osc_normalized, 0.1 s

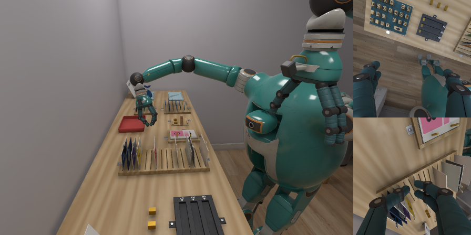R 527 -354 147, -15 37 -92, -79 51 34, 8, tips 0 -13 145, 12 12 146, -12 12 146. L 328 292 406, 0 0 -100, 0 -100 0, 126, tips 0 75 145, 12 -74 147, -12 -74 147. Base. Camera 707 560 580, -31 -86 -40, -94 34 0

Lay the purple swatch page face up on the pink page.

[0.107, 0.066, -0.001, -0.101, -0.057, 0.102, 0.88, 0.000, 0.000, 0.000, 0.000, 0.000, 0.000, 0.000, 0.000, 0.000, 0.000, 0.000, 0.000, 0.000, 0.000, 0.000, -1.00, 0.000, 0.000, 0.000, 0.000, 0.000, 0.000, 0.000, 0.000, 0.000, 0.000, 0.000, 0.000]
